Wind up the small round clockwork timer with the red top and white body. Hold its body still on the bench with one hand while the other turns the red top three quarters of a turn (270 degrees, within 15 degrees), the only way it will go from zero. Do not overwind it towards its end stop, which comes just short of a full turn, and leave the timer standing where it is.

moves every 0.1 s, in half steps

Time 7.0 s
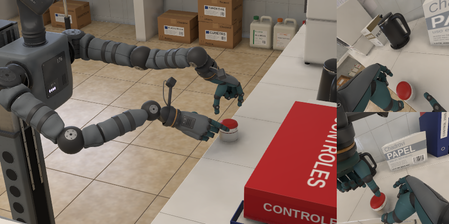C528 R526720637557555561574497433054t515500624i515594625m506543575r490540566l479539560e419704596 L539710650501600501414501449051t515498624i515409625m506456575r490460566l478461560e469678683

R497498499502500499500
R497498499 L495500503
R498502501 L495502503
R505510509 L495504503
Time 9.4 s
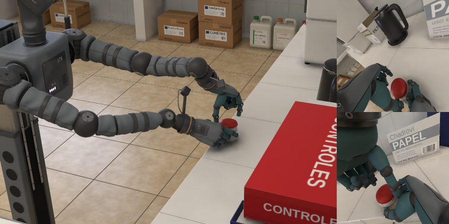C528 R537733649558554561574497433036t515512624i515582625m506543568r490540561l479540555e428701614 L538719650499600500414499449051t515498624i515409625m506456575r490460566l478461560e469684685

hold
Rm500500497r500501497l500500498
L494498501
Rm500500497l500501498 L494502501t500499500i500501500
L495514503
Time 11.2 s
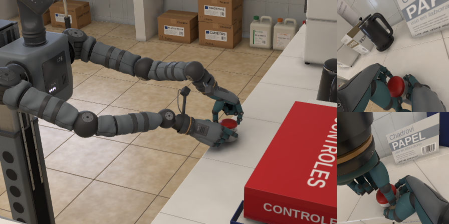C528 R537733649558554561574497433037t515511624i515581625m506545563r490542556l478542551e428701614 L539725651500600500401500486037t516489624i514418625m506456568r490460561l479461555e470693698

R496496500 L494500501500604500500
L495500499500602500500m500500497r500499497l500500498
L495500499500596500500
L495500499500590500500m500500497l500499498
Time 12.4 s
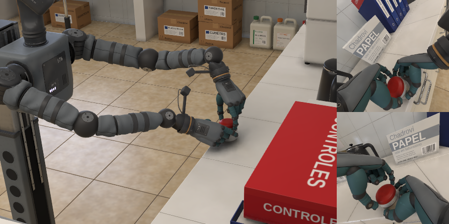C528 R537733649558554561574497433037t515511624i515581625m506545563r490542556l478542551e428701614 L539724651500600500446500584040t516490625i514414625m506456564r491459558l478460552e473690707

L494498501500424500500t500505500i501495500m500501505r499501502l500500502
L495496499500412500500i501496500m500500506r499500506
L496498498500406500500i501499500m500500506l501501505
L496498498499404498500i500501500m500500505r500500504l500500503
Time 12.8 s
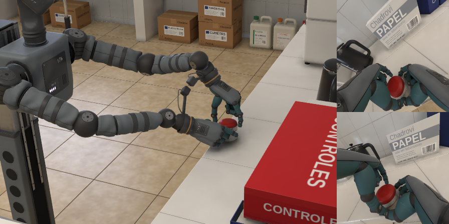C528 R537733649558554561574497433037t515511624i515581625m506545563r490542556l478542551e428701614 L538724651500600501406499535047t516495625i515410625m506456570r490460563l478460555e471694707

L496498498499402498500r500500502l500500503
L497498499500402500500m500500502r500500502l500500502
L496500498500410500500t501500500i500501500m500500501
Rt505531494i503472494r500501500 L495504499500436500500m500500501
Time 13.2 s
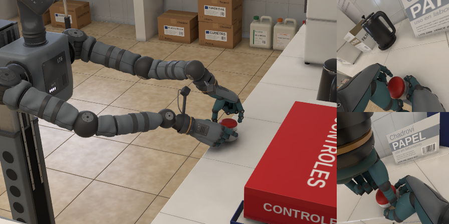C528 R537733649558554561574497433037t514511624i515581625m506545563r490542556l478542551e428701614 L539724651500600500407500464046t515495625i515411625m506456574r490460565l478461558e470690692

L494506501500464500500t500497500i500504500l501500501
L495504503500484500500t500492500i500510500
L496500500500494500500t500489500i500513500
L496498500t500490500i500501500
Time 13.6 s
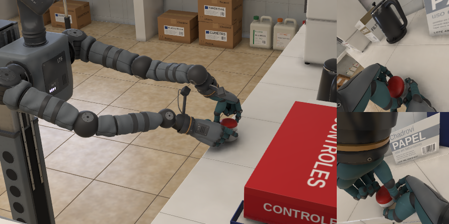C528 R537733649558554561574497433037t516511624i515581625m506545563r490543556l478542551e428701614 L539726651500600500414500448038t515490625i515417625m506456574r490460566l479461559e468687686

Lt501497500i501505500
Lt501491499i501513499m500500497r500500497l500500498
Rt502531494 L494498501502508499500t502484498i502521497
L496498500500530500500i502519498m500500497r500500497l500500497
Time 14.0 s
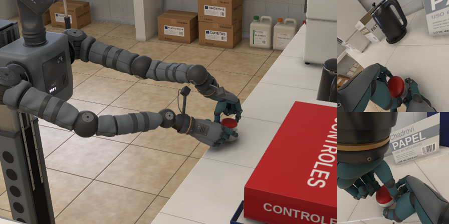C528 R537733649558554561574497433037t517511624i515581625m506545563r490543556l478542551e428701614 L539725651500600500413500450037t515489624i515418625m506456572r490460564l479460558e469688687

L496500500500556500500t501480497i502521497m500500497r500500497e512526558
L496500500500580500500m500500497r500500497l501499498
L494500501500598500500t499481497m500500497r500500497l501499498
L494498501498604501500m500500497r500500497l500499498
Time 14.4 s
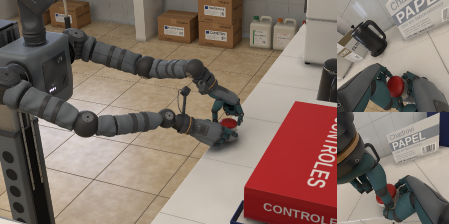C528 R537733649558554561574497433037t517511624i515580625m506545563r490543556l478542551e428701614 L539726651500600500400500505036t517488624i514418625m506456568r490460561l479460555e471694703

L495498499500602500500
L495498499500596500500t498482498m500500497r500499497l500500498e508482525
Rt501531494 L495500499498590501500
L496498500498578501500m500500497l500499498
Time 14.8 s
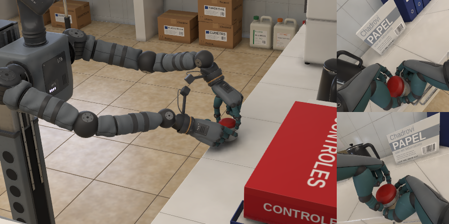C528 R537733649558554561574497433037t516511624i515580625m506545563r490543556l478542551e428701614 L539726651500600500429500571036t515488624i514418625m506456565r490459557l479459553e472692710

L495498499500564500500
L493498500500540500500i503521497m500499498r499499499l500499499
L493498500500516500500
hold
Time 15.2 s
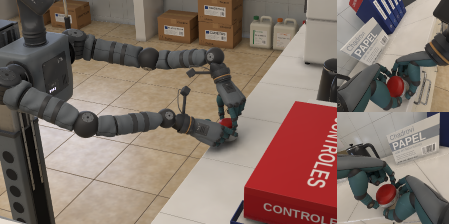C528 R537733649558554561574497433037t515511624i515580625m506545563r490543556l478542551e428701614 L539726651501600500455501589037t515488624i514418625m506455563r490458556l478458551e473688706

Lr500498499
Lt500484498i503518498r500499500
Lt500494500i501508500
L493498500501498502500t500501500i499500500r500501500
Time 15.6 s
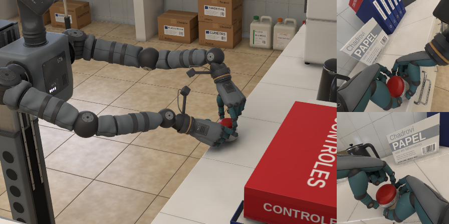C528 R537733649558554561574497433037t515511624i515580625m506545563r490543556l478542551e428701614 L539725651500600500455500589038t515489624i515417625m506455562r490457556l478458551e473688705

L493494500t500501500i499499500r500501500
L494490501500494500500t500502500i500499500
L494492501500470500500t500502500i500499500
L494496501502438499500t500505500i500496500m500500501r500500501l500500501
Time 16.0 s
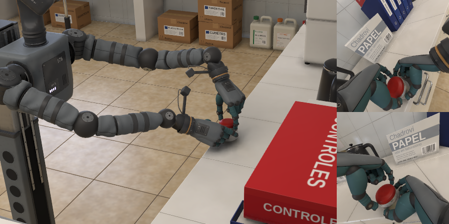C528 R537733649558554561574497433037t515511624i515581625m506545563r490543556l478542551e428701613 L538724651500600500441500580041t515491624i514414625m506455562r490458556l478458551e473689707

L494498501500420500500t500505500i501495500m500501505r500501502l500500503
L495500499500412500500i501496500m500502507r500501506l501502505
L496500498500406500500i501499500m500502508r500501505l500501503
L495498496500404500500m500500506l501503504
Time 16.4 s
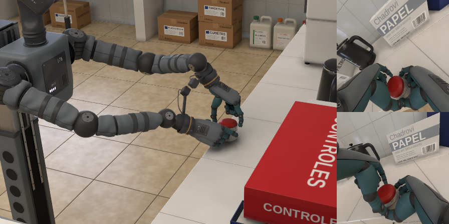C528 R537733649558554561574497433037t515511624i515581625m506545563r490543556l478542551e428701614 L538725651500600500403500525047t515496624i515410625m506457571r490460562l478460556e472693708

L496496498499402498500m500499504r500500502l501502503
L497498499499400498500t501500500m500499503r500500502l501501503
L496500500500412500500t502499500i500501500r500500502
L494504501500438500500t501499500r500500502
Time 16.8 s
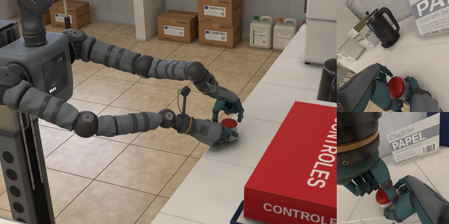C528 R537733649558554561574497433037t515511624i515581625m506545563r490543556l478542551e428701614 L538725651500600500409500458046t515495624i515411625m506456574r490460564l479461559e470689692

L494506501500466500500t500496500i500505500r500500502l500500501
Rt504531494 L496504500500486500500t500491500i500510500
L496500500500496500500t500488500i500512500
Lt500499500i500502500
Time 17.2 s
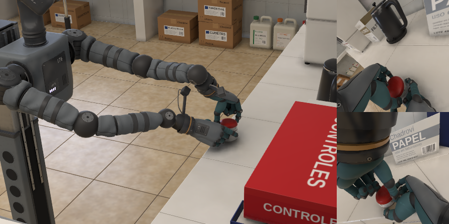C528 R537733649558554561574497433037t515511624i515581625m506545563r490543556l478542551e428701614 L539725651500600500414500449038t515489624i515417625m506456574r490460566l479461560e469687687

Lt501495500i501507500m500500499r500500499l500500499
Lt501487499i501514499m500500497r500500497l501500497
L494500501500508500500t502482498i502519498
L494500501500530500500t501482498m500500497r500500497l501499497
